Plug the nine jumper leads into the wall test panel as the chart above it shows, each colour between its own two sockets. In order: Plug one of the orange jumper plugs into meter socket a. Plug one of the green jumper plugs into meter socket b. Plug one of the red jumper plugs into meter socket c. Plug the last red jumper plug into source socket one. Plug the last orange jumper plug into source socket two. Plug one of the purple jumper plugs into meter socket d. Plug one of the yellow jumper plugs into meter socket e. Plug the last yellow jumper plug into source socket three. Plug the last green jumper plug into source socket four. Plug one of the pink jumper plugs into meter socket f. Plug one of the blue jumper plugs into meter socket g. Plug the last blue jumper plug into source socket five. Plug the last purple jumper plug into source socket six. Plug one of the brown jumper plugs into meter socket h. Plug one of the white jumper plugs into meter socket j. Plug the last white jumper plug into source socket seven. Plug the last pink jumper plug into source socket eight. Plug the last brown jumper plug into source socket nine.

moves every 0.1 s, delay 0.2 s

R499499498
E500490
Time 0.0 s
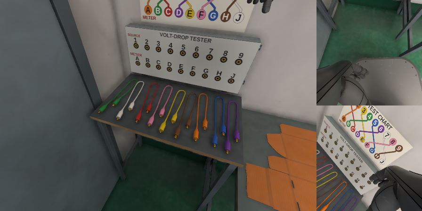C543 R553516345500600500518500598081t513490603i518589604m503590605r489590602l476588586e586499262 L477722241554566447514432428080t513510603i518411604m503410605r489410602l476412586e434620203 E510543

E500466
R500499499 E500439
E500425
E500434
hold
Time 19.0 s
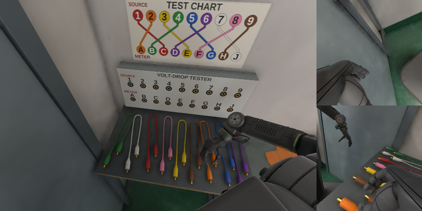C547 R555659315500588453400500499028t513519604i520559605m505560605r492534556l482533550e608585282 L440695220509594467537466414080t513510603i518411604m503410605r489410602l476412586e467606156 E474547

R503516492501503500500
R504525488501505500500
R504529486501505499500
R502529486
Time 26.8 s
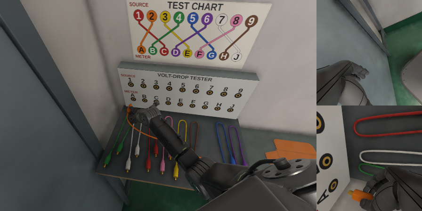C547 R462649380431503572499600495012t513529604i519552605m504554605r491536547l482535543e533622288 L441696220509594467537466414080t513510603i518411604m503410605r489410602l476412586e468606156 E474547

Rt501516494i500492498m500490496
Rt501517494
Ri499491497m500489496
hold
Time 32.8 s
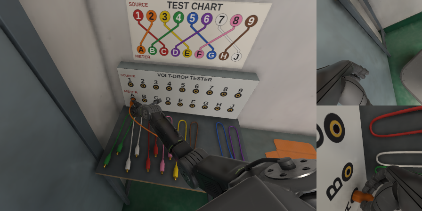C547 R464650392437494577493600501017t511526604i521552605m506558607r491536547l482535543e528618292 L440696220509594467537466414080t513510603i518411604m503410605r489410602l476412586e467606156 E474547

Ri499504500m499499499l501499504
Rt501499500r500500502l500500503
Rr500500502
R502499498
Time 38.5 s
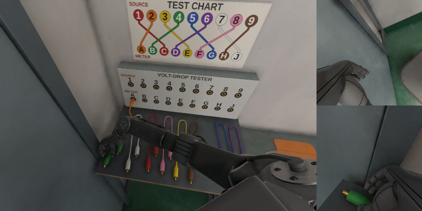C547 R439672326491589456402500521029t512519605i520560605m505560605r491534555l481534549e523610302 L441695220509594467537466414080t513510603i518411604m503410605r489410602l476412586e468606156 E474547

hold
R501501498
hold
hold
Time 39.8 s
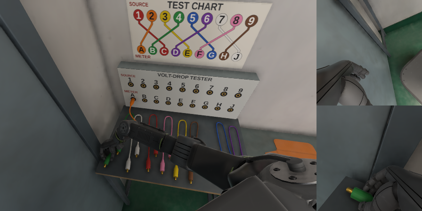C547 R438675325490589456402500521016t513525605i520554606m506554605r491534555l482533549e522611301 L441695220509594467537466414080t513510603i518411604m503410605r489410602l476412586e468606156 E474547

Rr500500498l501501498
Rr500500498
Rr500500498l500500498
hold
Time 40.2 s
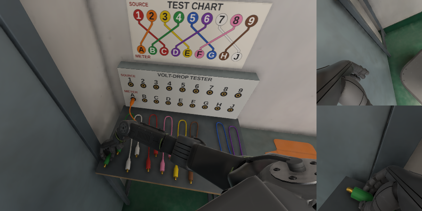C547 R438675325491589456402500521016t513525604i519553605m506554605r492534551l482534546e522611301 L441695220509594467537466414080t513510603i518411604m503410605r489410602l476412586e468606156 E474547

R500497499r500500498l500500498
R500495500
R501490500
R501485500i500496499r500501498l500501498
R501479499
R501475499
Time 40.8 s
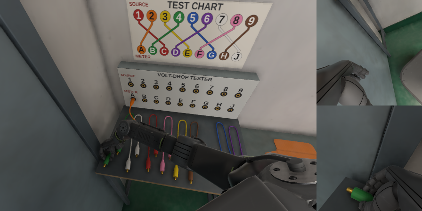C547 R438673325491589456402500521016t513525604i519553605m506554605r492534549l482534544e523611301 L441695220509594467537466414080t513510603i518411604m503410605r489410602l476412586e468606156 E474547

R501479499
Rt501511497i499495499m499494498r500501499
Rt501510497i499496499m499495498
hold
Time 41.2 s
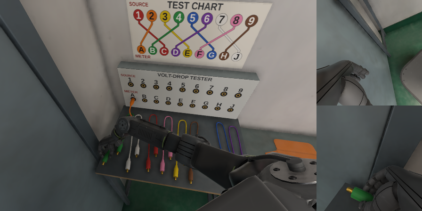C547 R438667325491589456402500521016t513525604i520553605m506554605r492535548l482535543e526611302 L441695220509594467537466414080t513510603i518411604m503410605r489410602l476412586e468606156 E474547

hold
hold
hold
hold
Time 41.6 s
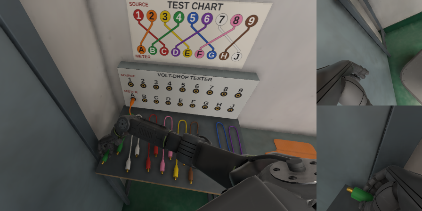C547 R438666325491589456402500521016t513525604i520554605m505554605r492536547l482535543e526611302 L441695220509594467537466414080t513510603i518411604m503410605r489410602l476412586e468606156 E474547

R502499499
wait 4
R504495498497505500500t501514495i499493497m500493497
R507490496494511501500t501517494i499492497m500491496
R512485495489519502500t501518494i499491497
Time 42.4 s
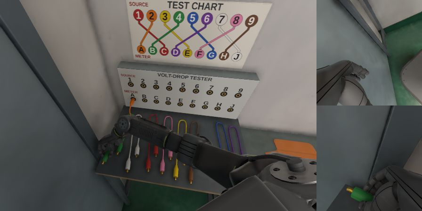C547 R439666325490589456402500521016t513525604i520553605m505554605r492536547l482535543e527611302 L441695220509594467537466414080t513510603i518411604m503410605r489410602l476412586e468606156 E474547

R516481493485525503500i499492498
R520479493481529503500e542514488
R522478494478531504500t503520493i499491497m499490496
R524479495476531505500t503523491i499490496m499488495
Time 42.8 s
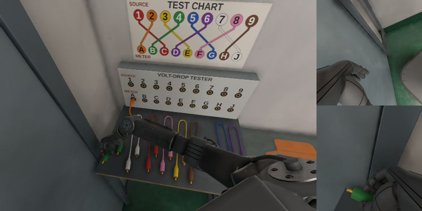C547 R442661323480584449408502539015t512526604i520553605m505553605r492536547l482535543e537615300 L441695220509594467537466414080t513510603i518411604m503410605r489410602l476412586e468606156 E474547

R525480496475532506500t504525490i498488496m499487495
R526482497475532506500i498489496
R527483498474531506500
R528485500474531506500m500487494
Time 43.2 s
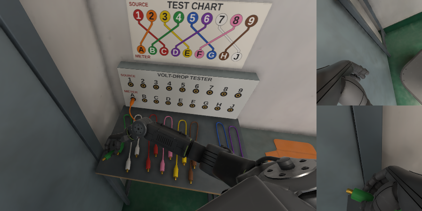C547 R448655322457568441426511566014t511526604i520552605m505553605r492536547l482535543e550619293 L440695220509594466537466414080t513510603i518411604m503410605r489410602l476412586e468606156 E474547

R528486502473530507500
R529488503473530507500
R528489505473529508500
R528490506472529508500
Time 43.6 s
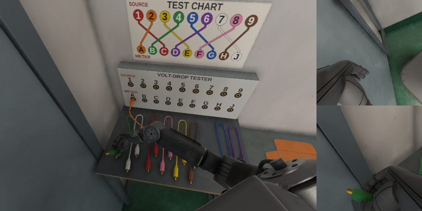C547 R455649322434548443449528582014t511526604i519552605m505553605r492536547l482535543e559622284 L440695220509594467537466414080t513510603i518411604m503410605r489410602l476412586e467606156 E474547

R528491508472529508500
R528492509472529508500
R527493511472528508500
R526494513472528508500
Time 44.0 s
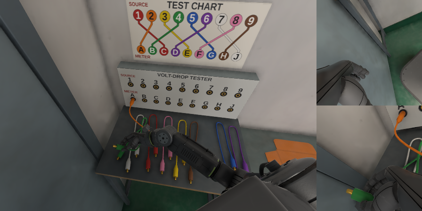C547 R463645325415527455472549583014t511526604i519552605m505553605r492536547l482535543e565625274 L440695220509594467537466414080t513510603i518411604m503410605r489410602l476412586e467606156 E474547

R526494516472528508500
R525495518472528508500
R524496521472529508500
R521497524472529509500
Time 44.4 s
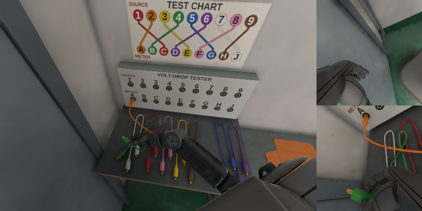C547 R471643330403509478490571570014t511526604i519552605m505553605r492536547l482535543e565626265 L440695220509594467537466414080t513510603i518411604m503410605r489410602l476412586e467606157 E474547

R518499528472529509500
R514500533473529509500e483504498
R510502537474530509500e487502510
R505504543474530510500e487501519
